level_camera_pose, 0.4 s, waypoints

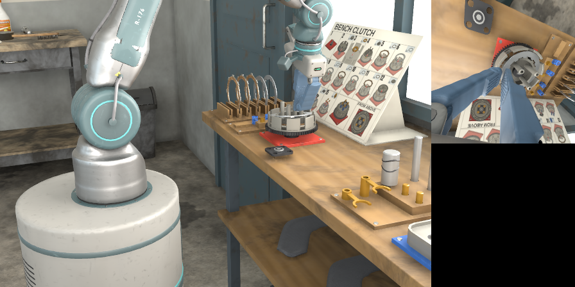R 205 344 1324, -5 98 21, -30 -21 93, 5. Base. Camera 437, -1 31 95, 100 3 0
R551586581495598521470479593005 B500500500

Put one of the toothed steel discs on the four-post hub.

R556586585494599509431489572007
